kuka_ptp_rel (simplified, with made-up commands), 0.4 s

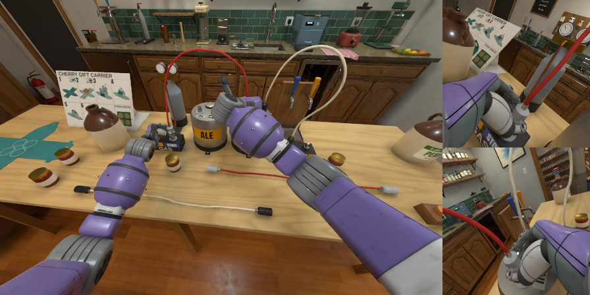R joints 81 7 -52 72 -19 -92 143, 718 -104 233, 85 5 -53, 8 -100 2, 21, tips 15 27 124, 24 62 125, 6 64 125, -10 43 56. L joints 48 19 -11 83 4 -38 88, 693 238 113, 69 -51 -51, -61 -79 -3, 21, tips 16 -28 125, 24 -63 125, 6 -63 125, -10 -43 56. Torso joints 439. Base. Head 0 46. Camera 163 0 544, 70 0 -72, 0 -100 0

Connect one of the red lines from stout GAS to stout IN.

R: PTP_REL {A1 -0.15, A2 0.03, A3 -0.02, A4 0.04, A5 -0.09, A6 0.05, A7 0.09}
R: GRIP(4.8)
R: SET_thumb({thumb_x 1.0, thumb_y 11.8, thumb_z -4.9})
R: SET_index({index_x -1.3, index_y -5.9, index_z -2.7})
R: SET_middle({middle_x 0.2, middle_y -5.2, middle_z -2.2})
L: PTP_REL {A1 -0.09, A2 -0.02, A3 0.02, A4 -0.08, A5 -0.04, A6 0.17, A7 0.01}
L: GRIP(5.6)
L: SET_thumb({thumb_x 1.9, thumb_y -6.3, thumb_z -3.3})
L: SET_index({index_x 0.2, index_y 2.5, index_z -0.9})
L: SET_middle({middle_x -0.7, middle_y 2.6, middle_z -1.2})
